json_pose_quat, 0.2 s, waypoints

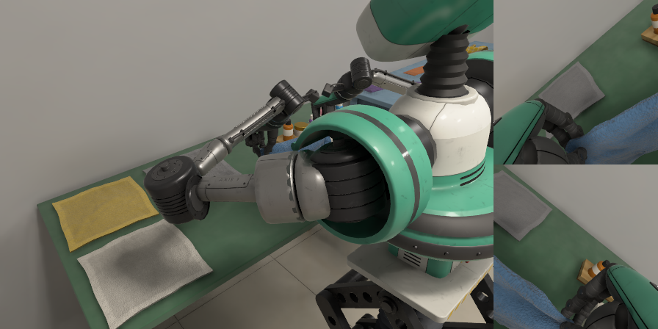R 426 -188 205, 0 0 -100, 100 -4 0, 0, tips 18 33 124, 24 48 125, 6 46 125, -10 43 56, -22 42 51. L 435 33 203, 0 0 -100, -100 4 0, 0, tips 18 -46 121, 24 -60 126, 5 -56 123, -10 -43 56, -22 -42 51. Base. Camera -212 580 694, 68 -51 -53, -62 -78 -4
{"right": {"position": [0.426, -0.188, 0.205], "rotation": [0.001, -0.720, -0.694, -0.002], "gripper": 0.000, "thumb": [0.018, 0.033, 0.124], "index": [0.024, 0.048, 0.125], "middle": [0.006, 0.046, 0.125], "ring": [-0.010, 0.043, 0.056], "little": [-0.022, 0.042, 0.051]}, "left": {"position": [0.435, 0.033, 0.203], "rotation": [0.001, -0.692, 0.722, 0.001], "gripper": 0.000, "thumb": [0.018, -0.046, 0.121], "index": [0.024, -0.060, 0.126], "middle": [0.005, -0.056, 0.123], "ring": [-0.010, -0.043, 0.056], "little": [-0.022, -0.042, 0.051]}, "base": [0.000, 0.000, 0.000]}

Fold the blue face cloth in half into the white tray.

{"right": {"position": [0.427, -0.189, 0.205], "rotation": [0.001, -0.721, -0.693, -0.002], "thumb": [0.019, 0.067, 0.108], "index": [0.018, 0.032, 0.117], "middle": [0.004, 0.030, 0.115], "ring": [-0.011, 0.043, 0.056], "little": [-0.021, 0.041, 0.051]}, "left": {"rotation": [0.001, -0.693, 0.721, 0.002], "thumb": [0.019, -0.070, 0.108], "index": [0.020, -0.041, 0.118], "middle": [0.005, -0.046, 0.118], "little": [-0.021, -0.041, 0.051]}, "base": [-0.002, -0.014, 0.000]}
